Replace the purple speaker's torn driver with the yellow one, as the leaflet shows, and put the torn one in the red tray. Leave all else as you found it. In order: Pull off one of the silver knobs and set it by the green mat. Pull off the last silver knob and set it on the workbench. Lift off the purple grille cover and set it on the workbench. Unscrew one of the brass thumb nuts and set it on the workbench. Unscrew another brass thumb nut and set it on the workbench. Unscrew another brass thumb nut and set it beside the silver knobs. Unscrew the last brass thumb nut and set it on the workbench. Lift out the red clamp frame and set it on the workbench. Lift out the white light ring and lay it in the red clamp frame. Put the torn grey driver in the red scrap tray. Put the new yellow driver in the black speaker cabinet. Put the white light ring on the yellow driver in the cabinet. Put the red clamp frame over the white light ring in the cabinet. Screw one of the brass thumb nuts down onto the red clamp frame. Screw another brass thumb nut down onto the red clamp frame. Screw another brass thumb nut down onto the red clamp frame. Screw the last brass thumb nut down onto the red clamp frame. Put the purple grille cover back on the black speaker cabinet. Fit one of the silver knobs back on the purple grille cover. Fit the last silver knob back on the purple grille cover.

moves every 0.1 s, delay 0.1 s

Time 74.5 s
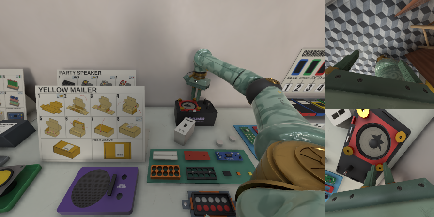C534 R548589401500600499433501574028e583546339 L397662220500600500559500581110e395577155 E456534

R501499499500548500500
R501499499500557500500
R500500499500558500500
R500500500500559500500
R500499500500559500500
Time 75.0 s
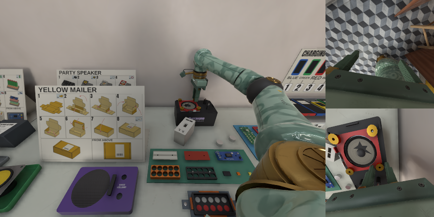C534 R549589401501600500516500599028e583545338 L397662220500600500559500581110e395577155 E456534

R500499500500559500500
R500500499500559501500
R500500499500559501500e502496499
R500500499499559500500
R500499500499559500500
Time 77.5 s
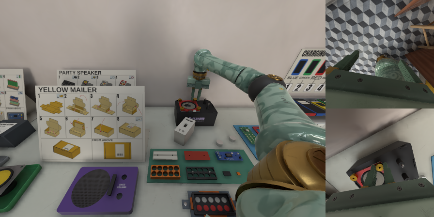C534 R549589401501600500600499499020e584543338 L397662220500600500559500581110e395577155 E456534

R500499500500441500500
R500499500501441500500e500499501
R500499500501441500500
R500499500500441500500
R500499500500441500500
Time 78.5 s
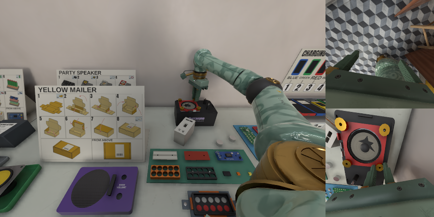C534 R549589401501600499447501585020e583546339 L397662220500600500559500581110e395577155 E456534

R500499499500487500500
R500499499500498501500
hold
hold
R499499499500504500510
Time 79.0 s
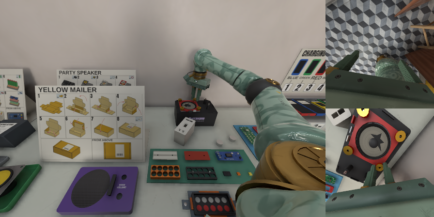C534 R549589401500600500430501572020e583546338 L397662220500600500559500581110e395577155 E456534

R499498499500511500508
R500499499500530500500
R501499500500548500500
R501500500500558500500
R500500499500560500500e501494500
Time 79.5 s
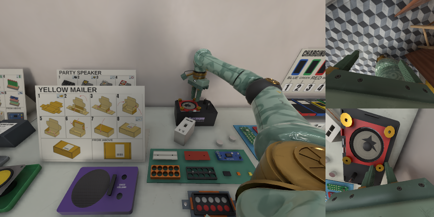C534 R549589401501600500474500597028e583546339 L397662220500600500559500581110e395577155 E456534

R500499499500561500500
R500499500500561501500
R501500500500560501500
R501500499500560500500
R500499499500560500500
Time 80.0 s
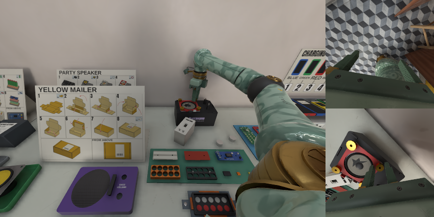C534 R549589401500600500574500567028e584544338 L397662220500600500559500581110e395577155 E456534

R500499500499561500500
R500500500499561501500
R500499499500560501500
R500499499500560500500
R500499499500556500500e500493501
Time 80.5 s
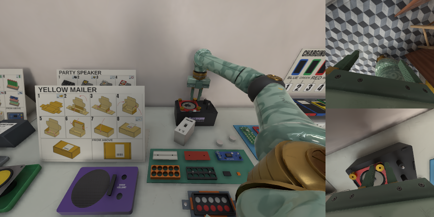C534 R549589401500600500593500464028e584543338 L397662220500600500559500581110e395577155 E456534

R500500500500536500500
R501499500500513500488
R501500500500498500500
R500500500500489500500
R500500500500470500500
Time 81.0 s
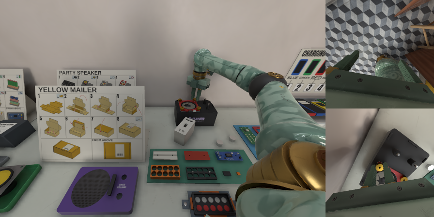C534 R549589401501600500572499431020e584541338 L397662220500600500559500581110e395577155 E456534

R500499500500452500494
R500499500500443500500
R500499500500441500500
R500499500501441500500
R500499500501441500500
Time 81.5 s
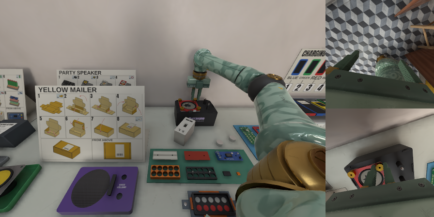C534 R549589401501600500599499514020e584543338 L397662220500600500559500581110e395577155 E456534

R500498500500441500500
R500497500500440500500
R500496500501440500500
R500496500501441500500
R500496500501441500500
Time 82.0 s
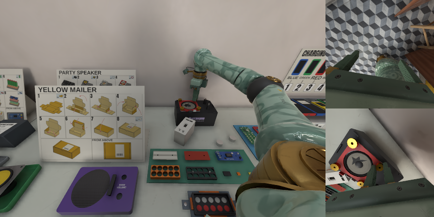C534 R549589401501600500533500594020e583545338 L397662220500600500559500581110e395577154 E456534

R500498499500445500500e499499501
R500500499500465500500
R500500500500487500500
hold
hold
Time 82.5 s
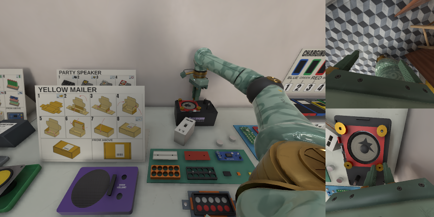C534 R548588401500600500471500596020e583545339 L397662220500600500559500581110e395577155 E456534

R501494499
R501488498500502500500
R502483492500512500500
R504482484500525500500
R507486475500538500500
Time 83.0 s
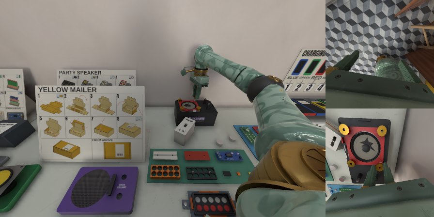C534 R549583399501600500482500598020e586543337 L397662220500600500559500581110e396577155 E456534

R508491469499547500500
R509495466499551501500
R509497465499553501500
R509500465499553501500
R509504466498552500500
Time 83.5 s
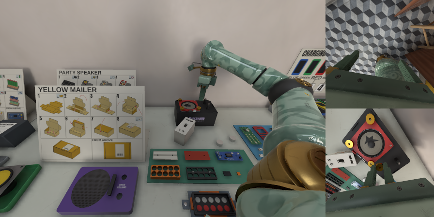C534 R553579383500600501564499577020e600544328 L397662220500600500559500581110e395577155 E456534

R509513466498553500500
R508523466499552501500
R508533467499550501500e524507475
R508539468499548501500
R507541471499545501500
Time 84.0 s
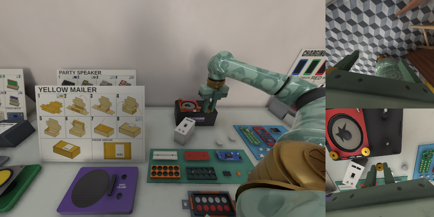C534 R557590366501600500600499495020e611546315 L397662220500600500559500581110e395577155 E456534

R507541474499540500500
R505537482500527500500
R503532490500515501500
R501523496500506501500
R501515499e500504500
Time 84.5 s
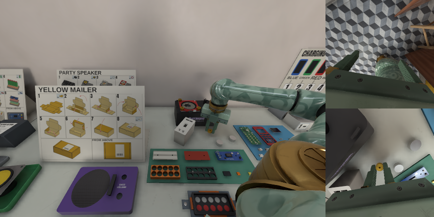C534 R560610356500600499584499446020e615546310 L397662220500600500559500581110e395577155 E456534

R500509500e500505500
R500505500
hold
R500501500
hold
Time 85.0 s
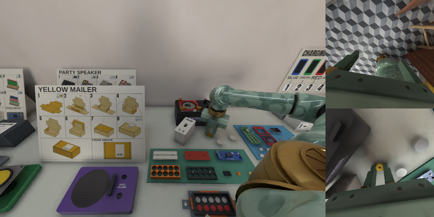C534 R560613356500600500584500446020e615547310 L397662220500600500559500581110e395577155 E456534

hold
R500500500
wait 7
R500500500500500500510
R500500500500500500508
hold
hold
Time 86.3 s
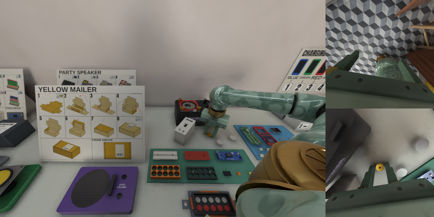C534 R560613356500600500584499446028e615547310 L397662220500600500559500581110e395577154 E456534

R500498499
R501494499
R501489500
R499479501
R496469502500498500500
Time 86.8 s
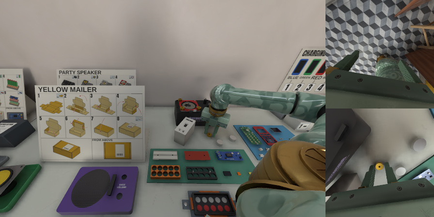C534 R560610356500600500584500446028e615546309 L397662220500600500559500581110e395577155 E456534

R491459505500494500500
R486455510500490500506
R477459517500485500500
R469466522500479500500
R463475526500475499500
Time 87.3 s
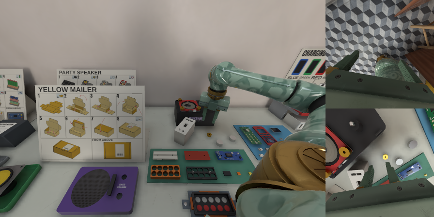C534 R552589362500600500592500461034e608544319 L397662220500600500559500581110e395577155 E456534

R460483529500473499500
R459491530500473500500
R461494528500474500500e461498529
R468497523501478500500
R477497517501484500500
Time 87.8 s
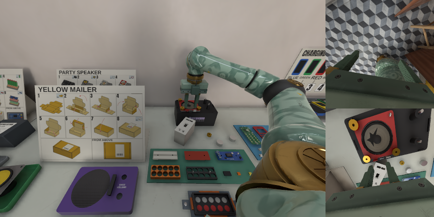C534 R531583377501600499599500511034e588544336 L397662220500600500559500581110e396577155 E456534

R488499508501491500500
hold
R500500500
hold
R500501500
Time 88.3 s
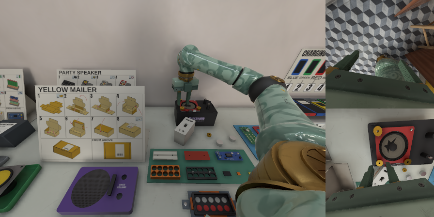C534 R527583380501600500598499519034e585544338 L397662220500600500559500581110e395577155 E456534

R500507500500501501500
R500514500
R501516500
R500514499
R500507499
